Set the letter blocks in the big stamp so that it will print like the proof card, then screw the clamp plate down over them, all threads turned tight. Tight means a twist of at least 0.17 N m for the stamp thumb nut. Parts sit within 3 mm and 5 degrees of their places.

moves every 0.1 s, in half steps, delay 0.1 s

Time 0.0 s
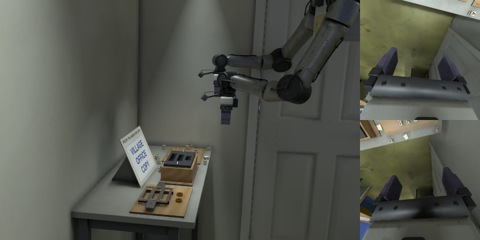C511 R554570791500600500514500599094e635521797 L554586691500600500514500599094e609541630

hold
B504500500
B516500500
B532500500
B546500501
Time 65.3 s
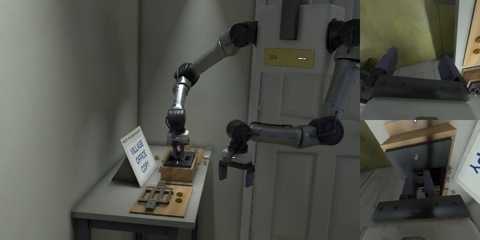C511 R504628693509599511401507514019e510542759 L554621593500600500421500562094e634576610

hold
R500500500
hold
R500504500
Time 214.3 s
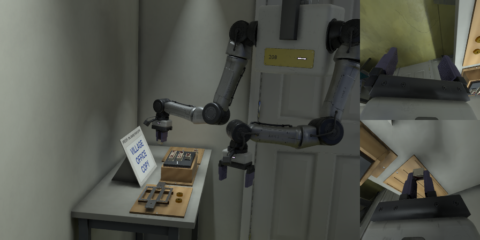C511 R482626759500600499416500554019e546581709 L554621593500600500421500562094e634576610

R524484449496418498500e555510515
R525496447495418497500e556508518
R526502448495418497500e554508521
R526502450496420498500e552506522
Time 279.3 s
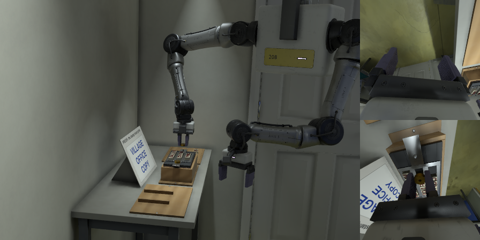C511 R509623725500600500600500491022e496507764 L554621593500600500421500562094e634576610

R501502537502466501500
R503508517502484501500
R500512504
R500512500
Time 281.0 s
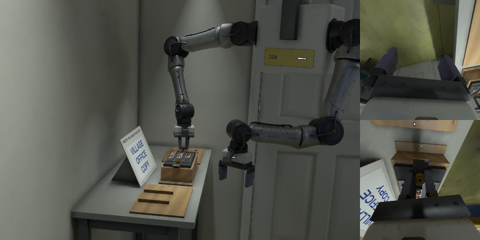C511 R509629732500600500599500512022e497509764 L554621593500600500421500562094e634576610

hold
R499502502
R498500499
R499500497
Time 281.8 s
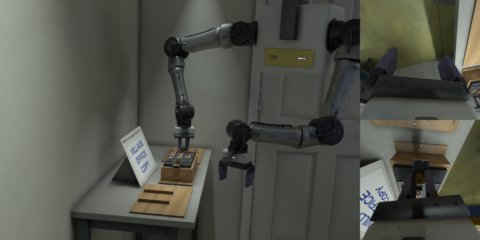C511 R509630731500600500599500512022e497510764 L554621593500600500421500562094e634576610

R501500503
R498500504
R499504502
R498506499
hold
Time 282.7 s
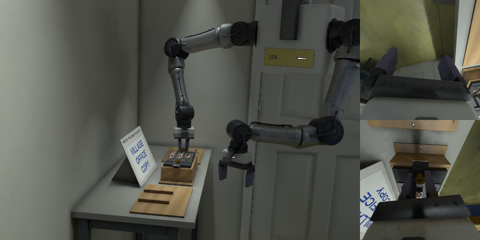C511 R509631732500600500600500501022e497511764 L554621593500600500421500562094e634576610

R500500500500622500500
R500500500500622500500
R500500500500622500500
R500500500500622500500
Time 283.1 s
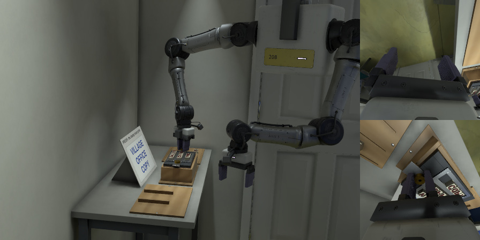C511 R509631732500600500565500424022e498511765 L554621593500600500421500562094e634576610

R500500500500622500500
R500500500500622500500
R500500500500622500500
R500500500500622500500
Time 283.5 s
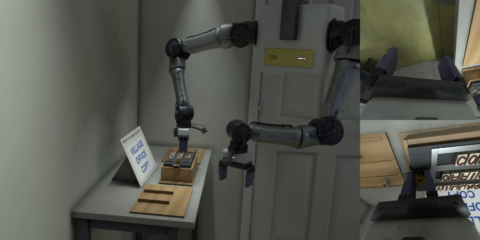C511 R509631732500600500484500401022e499511766 L554621593500600500421500562094e634576610

R500500500500622500500
R500500500500622500500
R500500500500622500500
R500500500500622500500
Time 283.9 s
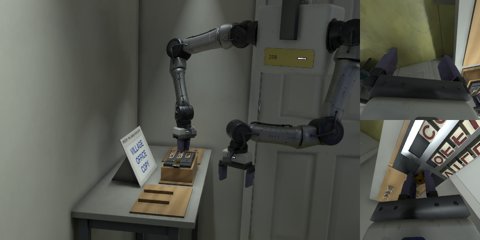C511 R509631732500600500414500449022e500512767 L554621593500600500421500562094e634576610

R500500500500622500500
R500500500500622500500
R500500500500622500500
R500500500500622500500
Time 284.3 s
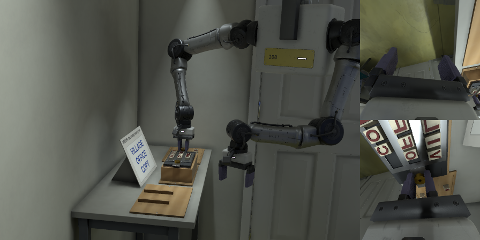C511 R509631732500600500406500534022e502512769 L554621593500600500421500562094e634576610

R500500500500622500500
R500500500500622500500
R500500500500622500500
R500500500500622500500
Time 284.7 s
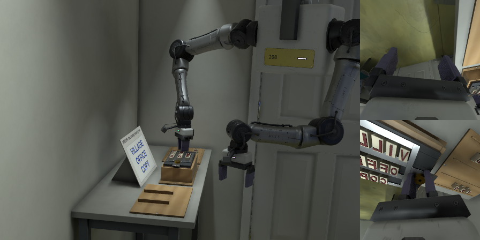C511 R509631732500600500466500594022e504513771 L554621593500600500421500562094e634576610

R500500500500622500500
R500500500500622500500e534514526
R500500500500606500510
R500500500500524500509
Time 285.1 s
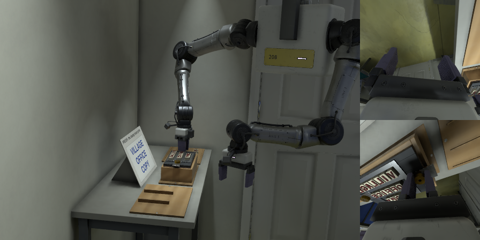C511 R509631732500600500550500586022e509516775 L554621593500600500421500562094e634576610

R500500500500436500500
R500500500500386500500
R500500500500376500500
R500500500500376500500
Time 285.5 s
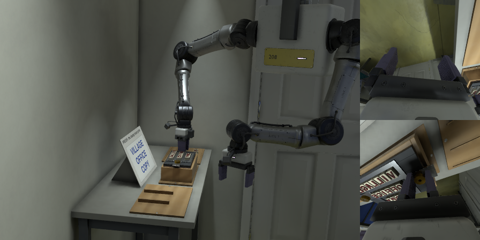C511 R509631732500600500530500595029e508515774 L554621593500600500421500562094e634575610

R499498502500376500500
R500500500501376498500
R500500500501376498500
R500500500500376500500
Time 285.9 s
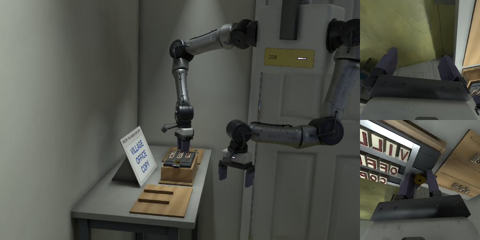C511 R509631732500600500445500583031e503513771 L554621593500600500421500562094e634576610

R500500500500378500500
R500500500500378500500
R500500500500376500500
R500500500500376500500
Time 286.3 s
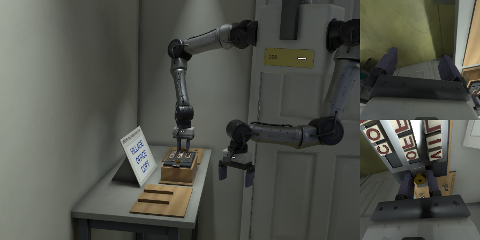C511 R509631732500600500401500510031e501512768 L554621593500600500421500562094e634576610

R500500500500376500500
R500500500500376500500
R500500500500376500500
R500500500500376500500
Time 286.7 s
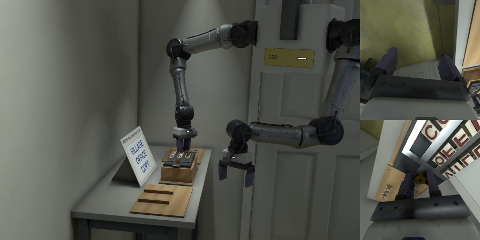C511 R509631732500600500429500429031e500512767 L554621593500600500421500562094e634576610

R500500500500378500500
R500500500500378500500
R498500499500376500500
R498498499500376500500
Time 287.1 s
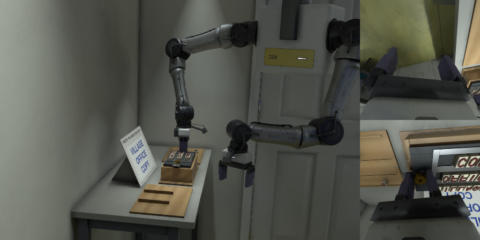C511 R509631732500600500510500401031e499511766 L554621593500600500421500562094e634576610

R500498500500376500500
R500500500500378500500
R500502500500378500500
R500500500500376500500
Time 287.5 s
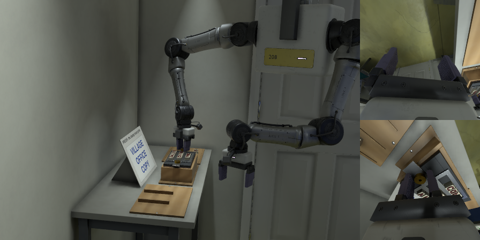C511 R509631732500600500583500445031e498511765 L554621593500600500421500562094e634576610

R500500500500392500469
R500500500500474500500
R500500500500564500500
R502500501500614500500
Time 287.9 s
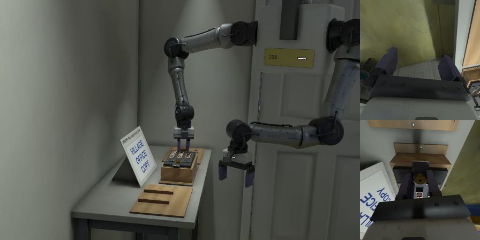C511 R509631732500600500600500504031e497511764 L554621593500600500421500562094e634576610

R500500500500624500500
R500500500500624500500
R500500500500622500500
R500500500500624500500
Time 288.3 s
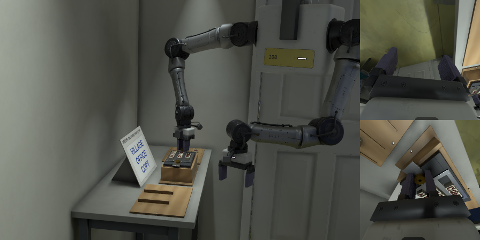C511 R509631732500600500569500428024e498511765 L554621593500600500421500562094e634576610

R500500500500624500500
R500500500500624500500
R500500500500624500500
R499500502500624500500
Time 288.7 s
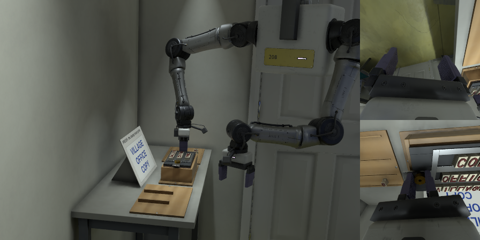C511 R509631732500600500488500401024e499511766 L554621593500600500421500562094e634576610

R499500502500622500500
R499500502500624500500
R499500502500624500500
R499500502500624500500
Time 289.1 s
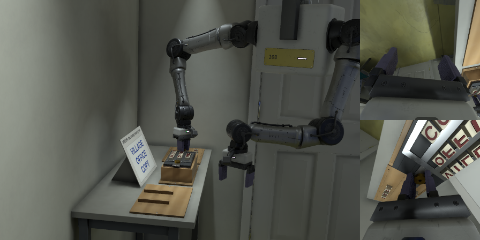C511 R509631732500600500416500446024e500512767 L554621593500600500421500562094e634576610

R499500502500624500500
R499500502500624500500
R499500502500624500500
R499500502500622500500
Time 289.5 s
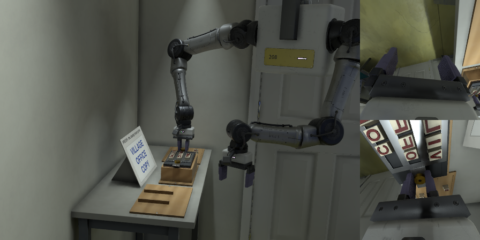C511 R509631732500600500405500532024e502512769 L554621593500600500421500562094e634576610

R500500500500624500500
R500500500500624500500
R500500500500624500500
R500500500500622500500
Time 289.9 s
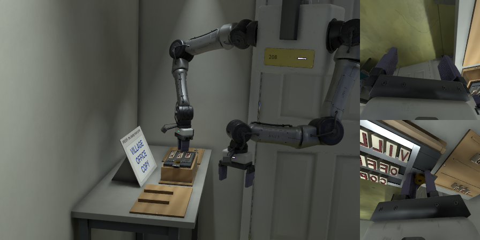C511 R509631732500600500465500594024e504513771 L554621593500600500421500562094e634576610

R500500500500622500500e528512524
R500500500500624500500
R500500500500616500510
R500500500500574500507
